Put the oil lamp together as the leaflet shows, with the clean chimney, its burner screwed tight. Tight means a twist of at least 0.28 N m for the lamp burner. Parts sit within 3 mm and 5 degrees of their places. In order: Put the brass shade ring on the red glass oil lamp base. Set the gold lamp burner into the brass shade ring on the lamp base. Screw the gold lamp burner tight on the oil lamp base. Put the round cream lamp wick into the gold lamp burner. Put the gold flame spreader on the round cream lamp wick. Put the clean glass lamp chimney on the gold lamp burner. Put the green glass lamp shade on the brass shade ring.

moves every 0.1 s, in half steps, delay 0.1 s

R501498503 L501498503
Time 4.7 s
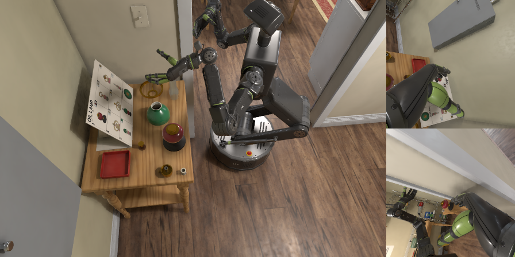C557 R514721558523498403409534478096t515488623i521606624m504606625r487607622l472604602e550786619 L460679441407498536534462586096t515512623i521394624m504394625r487393622l472396602e534727402

B497503501
B491511504
L505498498 B482521507
R507496490 B473531511
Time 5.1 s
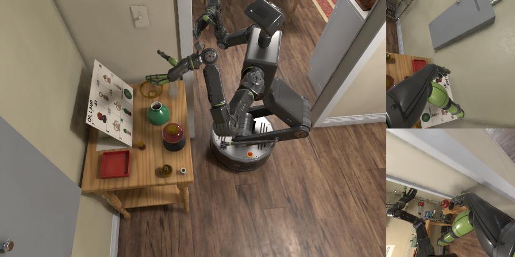C557 R515721553524497403409535477096t515488623i521606624m504606625r487607622l472604602e551786613 L463679436406498535533462587096t515512623i521394624m504394625r487393622l472396602e538727396

B466538514
B462543515
B460545516
L498498504 B461544516
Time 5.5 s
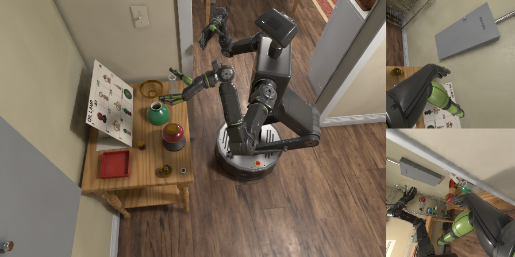C557 R527721526528498404410534473096t515488623i521606624m504606625r487607622l472604602e559786589 L480679406405497531529462588096t515512623i521394624m504394625r487393622l472396602e555727372

B464540514
B469534512
B476526510
B485517506
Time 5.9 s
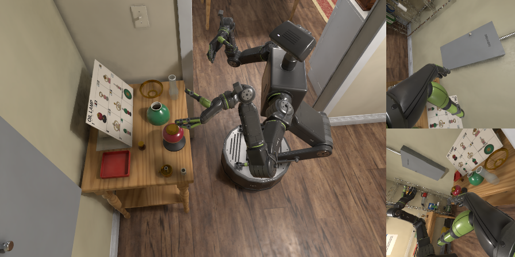C557 R536721507532498405411534470096t515488623i521606624m504606625r487607622l472604602e565786573 L493679385404497527526462589096t515512623i521394624m504394625r487393622l472396602e568727356

hold
hold
hold
hold
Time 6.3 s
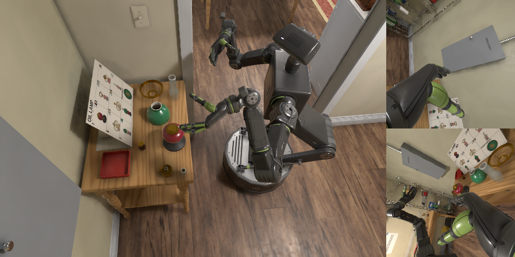C557 R537721504532497405411534469096t515488623i521606624m504606625r487607622l472604602e567787567 L495679383404498527526462589096t515512623i521394624m504394625r487393622l472396602e572727351

hold
hold
hold
hold
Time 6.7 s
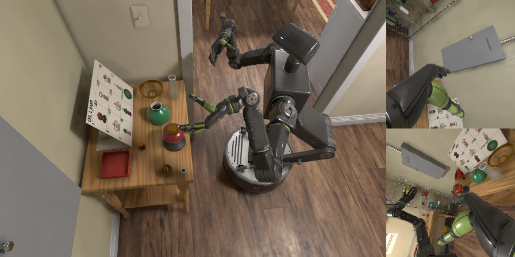C557 R537721503532498405411534469096t515488623i521606624m504606625r487607622l472604602e567786567 L495679382404497527526462589096t515512623i521394624m504394625r487393622l472396602e572727350

hold
R501496503 L502494501
R502488501e500490500 L502488501e501490498
R502478501e500478500 L502476501e501478498
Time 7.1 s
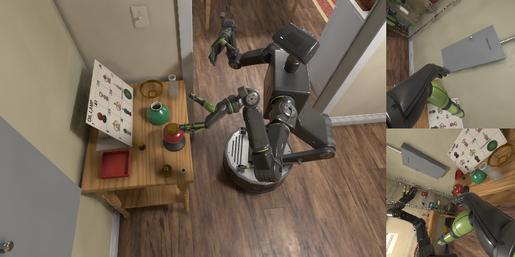C557 R537721504532498405411534469096t515488623i521606624m504606625r487607622l472604602e567786567 L495678382404498527525462589096t515512623i521394624m504394625r487393622l472396602e572727350

R502466501e500468500 L501466503e500468500
R501458503e497460501 L503456504e497460501
R501448503e495452502 L503446504e494456503
R501450503e495452502 L501448503e495456502
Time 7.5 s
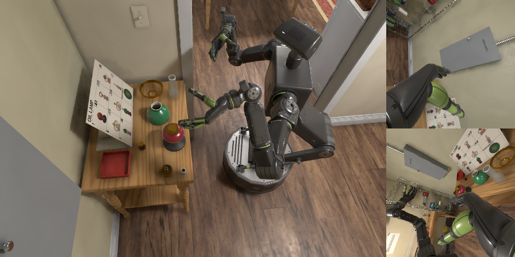C557 R537713503532498405411534469096t515488623i521606624m504606625r487607622l472604602e566779568 L495670382404498527526462589096t515512623i521394624m504394625r487393622l472396602e572720351

R501456503e499458502 L501456503e499458502
R504462502e503464499 L504462502e503462499
R504460502e503462499 L504460502e503462499
R503458504e501460498 L504456502e500460500
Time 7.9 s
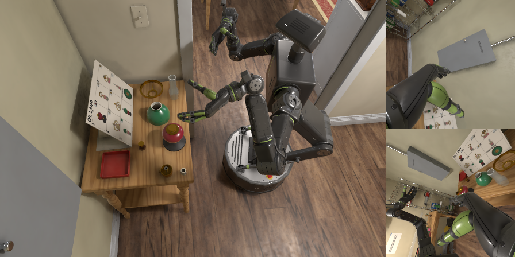C557 R537703503532498405411534469096t515488623i521606624m504606625r487607622l472604602e566770568 L495661382404498527525462589096t515512623i521394624m504394625r487393622l472396602e571711351

R501458503e500460500 L503456504e500458500
R502456501e500458500 L501454503e500458500
R504456502e500458500 L501456503e500458500
R503456504e500458500 L504454502e500458500
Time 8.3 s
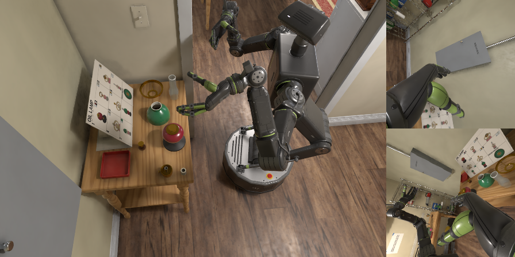C557 R537694503532498405411535469096t515488623i521606624m504606625r487607622l472604602e566760568 L495652382404498527525462589096t515512623i521394624m504394625r487393622l472396602e571702351

R503458504e500460500 L504456502e500460500
R504460502e500460500 L504458502e500460500
R504462502e503462499 L503460504e503462499
R502460501e500460500 L503458504e501460498
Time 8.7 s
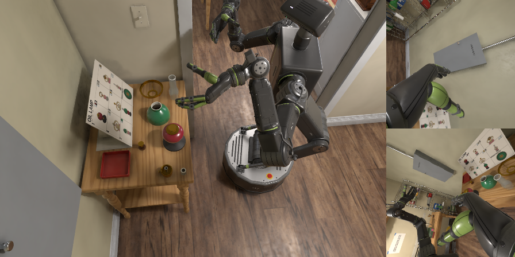C557 R537685503532498405411535469096t515488623i521606624m504606625r487607622l472604602e566751568 L495643382404498527525462589096t515512623i521394624m504394625r487393622l472396602e571693351

R504456502e500458500 L504456502e500460500
R503458504e500460500 L505458503e500460500
R503462504e503464499 L505462503e504462497
R504474502e508472497 L504470502e509466496
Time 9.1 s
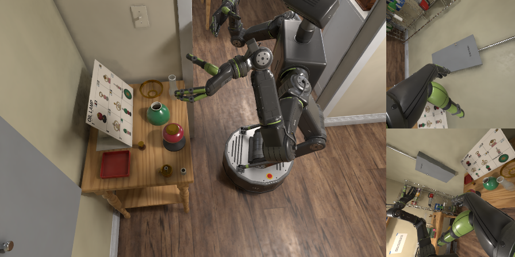C557 R537676503532498405411534469096t515488623i521606624m504606625r487607622l472604602e566742568 L495634382404498527525462589096t515512623i521394624m504394625r487393622l472396602e571684351

R504484502e508484497 L504482502e506480497
hold
hold
hold
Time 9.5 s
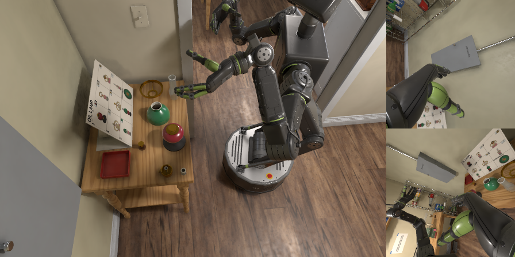C557 R537674504532498405411534469096t515488623i521606624m504606625r487607622l472604602e567739567 L495632382404498527525462589096t515512623i521394624m504394625r487393622l472396602e573679350

hold
hold
B501502503
B503509513
B507519527
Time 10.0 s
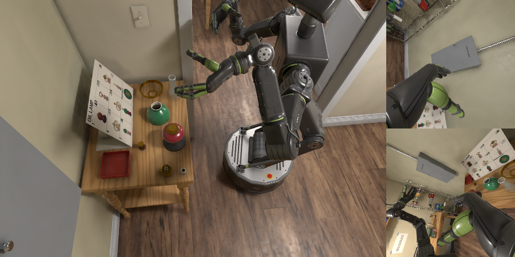C557 R537673503532497405411534469096t515488623i521606624m504606625r487607622l472604602e566739567 L495631381404498526525462589096t515512623i521394624m504394625r487393622l472396602e573679350

B511530541
B514540553
B516546562
B517550569
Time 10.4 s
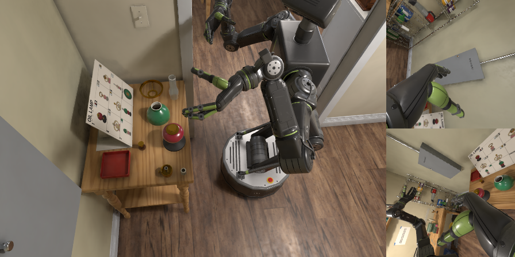C557 R528673483543497410416534459096t515488623i521606624m504606625r487607622l472604602e550738549 L501631357401498515515462591096t515512623i521394624m504394625r487393622l472396602e582680334

B517553571
L508494506 B516552569
B515548566
B514541558
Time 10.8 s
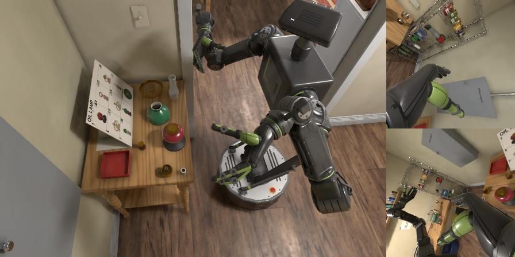C557 R519673440561498421426535442096t515488623i521606624m504606625r487607622l472604602e527738511 L519631311400498494495462592096t515512623i521394624m504394625r487393622l472396602e603679307

B512534547
B509526535
B505515520
hold
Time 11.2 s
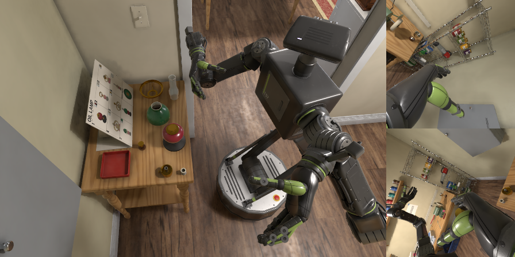C557 R519673410573498431436535431096t515488623i521606624m504606625r487607622l472604602e516739482 L538632283402498479481462591096t515512623i521394624m504394625r487393622l472396602e621679292

hold
hold
hold
hold
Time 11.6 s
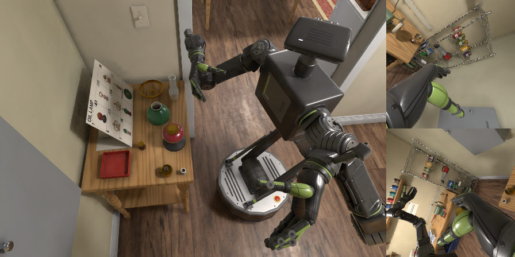C557 R519673410573497432437534431096t515488623i521606624m504606625r487607622l472604602e515739480 L540631283402497478481462591096t515512623i521394624m504394625r487393622l472396602e622679291

hold
hold
hold
hold
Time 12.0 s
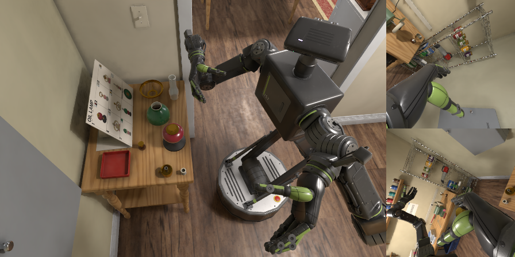C557 R519673408573498432437535431096t515488623i521606624m504606625r487607622l472604602e515738479 L540632281403498478480462590096t515512623i521394624m504394625r487393622l472396602e623679291

hold
hold
Ri501500500r500495501 L502498501
Rm501500500r500472499l501485506
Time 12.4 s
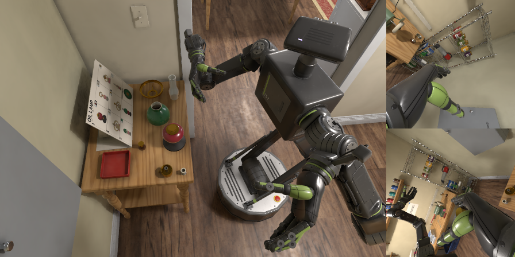C557 R519673409573498432437534431096t515488623i521606624m504606625r487607622l472604602e515738479 L540631282403498478480462590096t515512623i521394624m504394625r487393622l472396602e623679291

Ri502500500m502500500r501440477l505454502
Rr502442452l507437477
Rr505468448l506454454
Rr502494469l504483460
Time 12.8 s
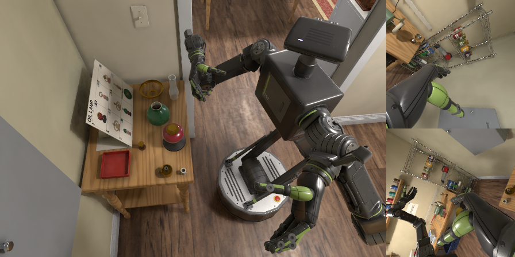C557 R519673409573498432437534431096t515488623i523605624m506606625r488547599l474556603e515738479 L540631282403498478480462590096t515512623i521394624m504394625r487393622l472396602e623679291

Rr500500489l501499481
Rl500501494
Rr500500498l500501497
R504496502499500497500r500500499l500501497
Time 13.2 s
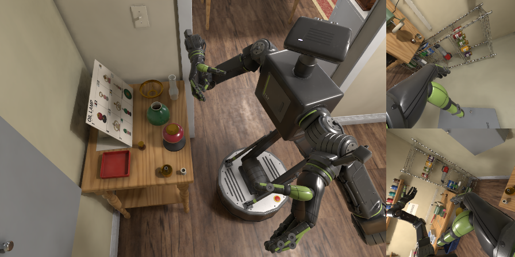C557 R519673409573498432437534431096t515488623i523606624m506606625r490540567l478538563e515738479 L540631282403498478480462590096t515512623i521394624m504394625r487393622l472396602e623679291

R505492503498498490500e500498504
R508488502498496483500l501500499e499498511
R511482501497494476500e499496515
R512476502496492469500e499496520
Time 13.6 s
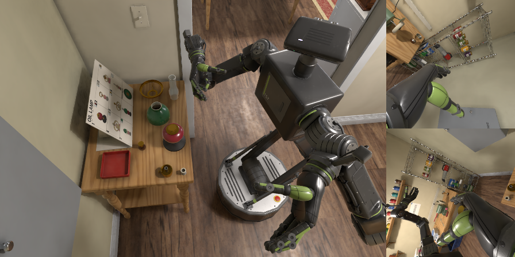C557 R520672408574492433440538430096t515488623i523606624m506606625r490540566l478539560e515738480 L540631282403498478480462590096t515512623i521394624m504394625r487393622l472396602e623680291

R512474502496490460500e500494525
R512470504497490449500e501494528
R509466505499488438500e503494533
R503464504500484432500e502492535
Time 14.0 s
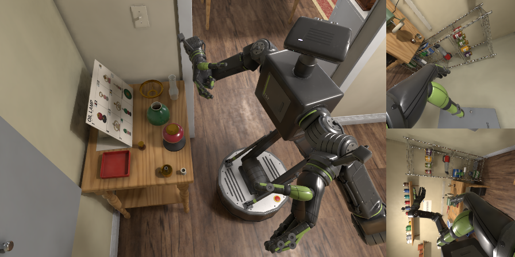C557 R522665408572468438459552425096t515488623i523606624m506606625r490540566l479539560e515737486 L540631282403498478480462590096t515512623i521394624m504394625r487393622l472396602e623679291

R494464503502484424500e503490538
R484466505504482414500e505488541
R472470506507480404500e505486546
R460474504509480396500e507484547
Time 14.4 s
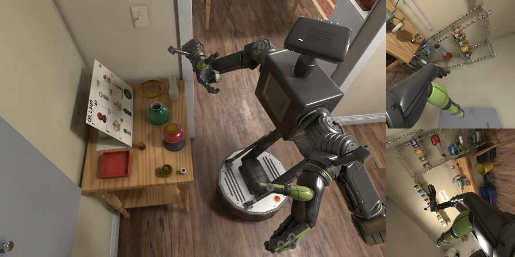C557 R520656409549433445504565424096t515488623i523606624m506606625r490540566l479539560e516734494 L540631282403498478480462590096t515512623i521394624m504394625r487393622l472396602e623679291

R446484503510480390500e508484545
R429496501510480381500e511482549
R416512501511480377500e512478549
R406528503508482373500e514476550
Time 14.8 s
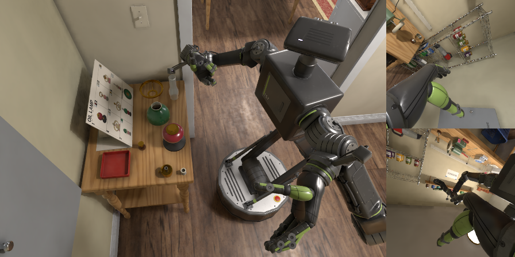C557 R506652408492419442564541435096t515488623i523606624m506606625r490540566l479539560e517730504 L540631282403498478480462590096t515512623i521394624m504394625r487393622l472396602e623680291

R400548506506486368500
R396568513501490365500
R398586521496496367500
R402602528493502367500
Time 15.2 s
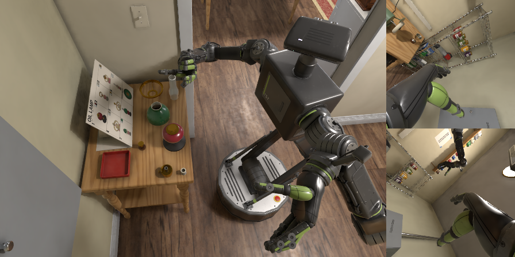C557 R481664409435462434576467444096t515488623i523606624m506606625r490540566l479539560e520725515 L540631282403498478480462590096t515512623i521394624m504394625r487393622l472396602e623680291

R412614539489510370500
R421624551485520374500e522470541
R434630560482528380500e522470539
R448630572480534388500e522468536
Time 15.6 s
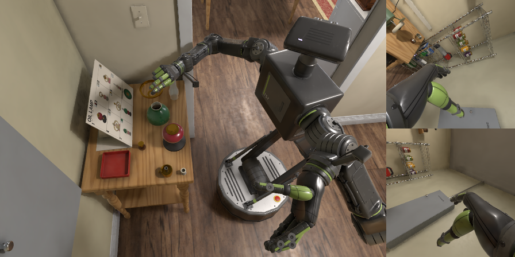C557 R459697418430539440497414448096t515488623i523606624m506606625r490540566l479539560e526717527 L540631282403498478480462590096t515512623i521394624m504394625r487393622l472396602e623679291

R464628578479540398500e521468534
R478624585481546407500e521470529
R490610587483548416500e520472526
R500602586485548426500e519474524
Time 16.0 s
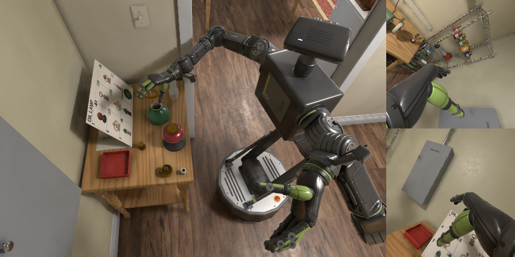C557 R452723434454572448431434469096t515488623i523606624m506606625r490540566l479539560e530712532 L540631282403498478480462590096t515512623i521394624m504394625r487393622l472396602e623679291

R509590582488548437500e514476516
R515576575492546446500e514478516
R518564568494542456500e511482513
R518550559494536465500
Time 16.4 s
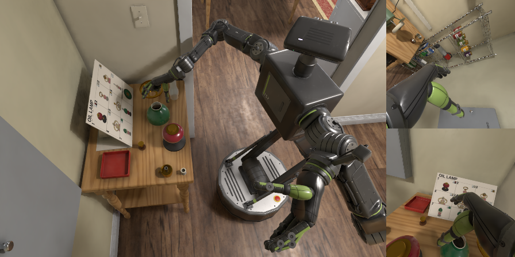C557 R454744452477585452403476505096t515488623i523606624m506606625r490540566l479539560e534706537 L540631282403498478480462590096t515512623i521394624m504394625r487393622l472396602e623679291

R518538548496528473500
R514526534500520479500
R509514521499512488500
R505504507
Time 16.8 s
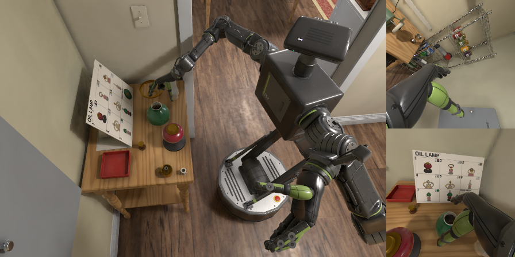C557 R458754462485587454404498528096t515488623i523606624m506606625r490540566l479539560e536704539 L540631282403498478480462590096t515512623i521394624m504394625r487393622l472396602e623680291

hold
hold
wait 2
R502496501
R504494502
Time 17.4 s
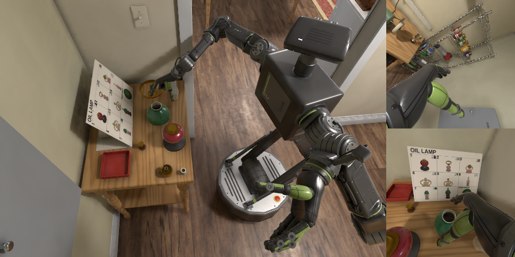C557 R458755463486588454404500529096t515488623i523606624m506606625r490540566l479539560e536704539 L540631282403498478480462590096t515512623i521394624m504394625r487393622l472396602e623679291

hold
R502498501
hold
Rt500502501i500496501m500498500
R493492501503502499500t500506502i500494502m500497501
R480482503504504497500t500501500i500497501m500499500
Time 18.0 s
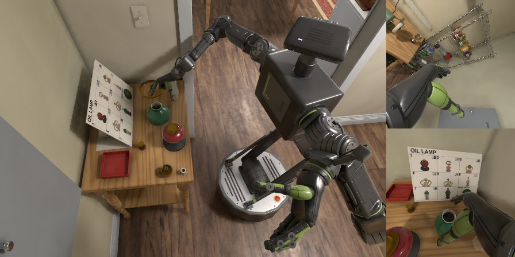C557 R459755463486588454404500529096t515488623i523604625m506606625r490540566l479539560e537703539 L540631282403498478480462590096t515512623i521394624m504394625r487393622l472396602e623679291

R474482511504506497500t500507501i500495500m500496500
R472488524505508498500t500508500i500494499m500494499
R468498540508512497500t500513500i501490499m500489499
R462504555514518496500t500511500i501489500m500488500
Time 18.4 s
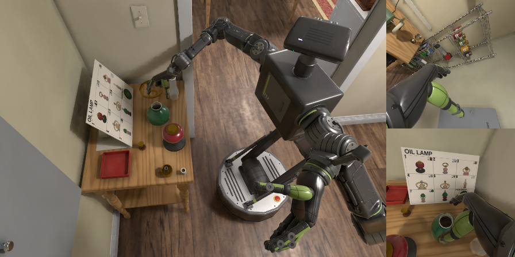C557 R453752466485589458406501534088t515496625i523596626m506601625r490540566l479539560e534705537 L539631282403498478480462590096t515512623i521394624m504394625r487393622l472396602e623679291

R462512564517524493500t500512500i500487500m500487500
R466518565518526491500t500512500i500488500m500487500
R471520564519526490500t500505500i500495500m500489500e480506483
R475522561519526490500t500503500i500496500m500495500
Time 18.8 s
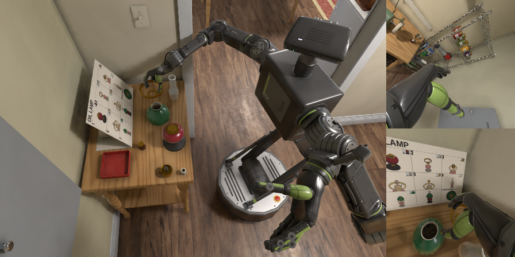C557 R444755479484594471413500548057t515511624i524581625m506585625r490540566l479539560e531707534 L540631282403498478480462590096t515512623i521394624m504394625r487393622l472396602e623680291

R476524559517526489500i500499500m501500500
R480530560517526489500t500513498i499492499m500495499r500500498l500500499
R481534562516526486500t499500500i500499500m500499500r499500500l500499500
R484540564516528486500t500499500m500499500r500500501
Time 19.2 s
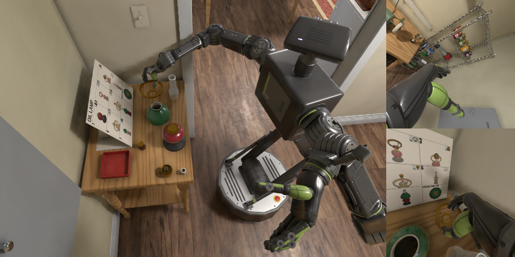C557 R438762495490599488425500566042t515519624i523575625m506577625r490540565l479539559e525710528 L539631282403498478480462590096t515512623i521394624m504394625r487393622l472396602e623679291

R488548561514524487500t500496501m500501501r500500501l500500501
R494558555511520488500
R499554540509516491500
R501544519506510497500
